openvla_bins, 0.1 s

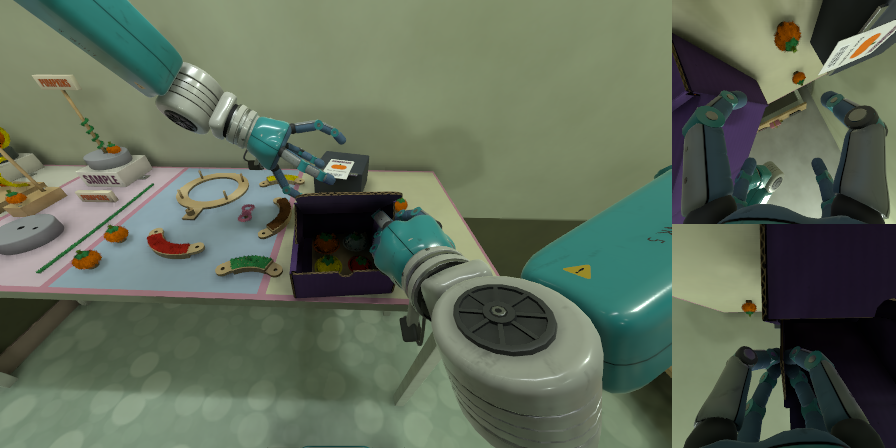R 77 2 323, -9 -34 94, -70 -65 -30, 3, tips 0 -9 122, 6 0 122, 0 7 122, -8 0 122. L -23 -97 398, 85 38 36, -18 -44 88, 103, tips 0 58 123, 58 0 123, 0 -58 123, -58 0 123. Base. Head 0 40. Camera 1096, 0 -76 -64

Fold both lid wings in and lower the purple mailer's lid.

128 128 128 128 128 128 0 128 128 128 128 128 128 128 128 128 128 128 128 137 132 130 129 130 133 209 128 128 128 128 128 128 128 128 128 128 128 128 128 128 128 128 128
